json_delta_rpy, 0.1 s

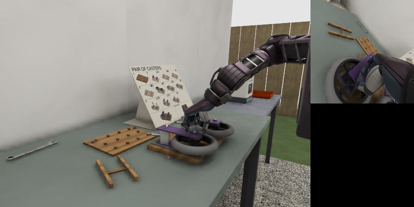R 418 -59 75, 0 -1 -100, 88 48 0, 3, tips 14 27 90, 15 48 93, 5 37 53, -9 35 48, -18 34 43. Base. Camera 18 457 307, 73 -65 -21, -66 -75 1

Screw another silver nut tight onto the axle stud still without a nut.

{"arm": {"position": {"x": -0.7, "y": 0.1, "z": 0.0}, "rotation": {"roll": 0.1, "pitch": 0.0, "yaw": -10.7}, "grip": 0.00}}
